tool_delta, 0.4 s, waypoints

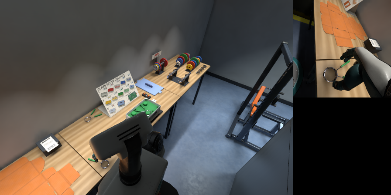R -238 1002 515, 0 100 -6, -96 -2 -30, 67, tips 15 5 124, 24 88 125, 6 88 125, -10 40 66, -22 39 59. Base. Camera 1099, 4 65 76, 100 -5 0

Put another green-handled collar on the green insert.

R496499580500499500501t500500500i500500500m500500500r500500499l500500499 B500500500
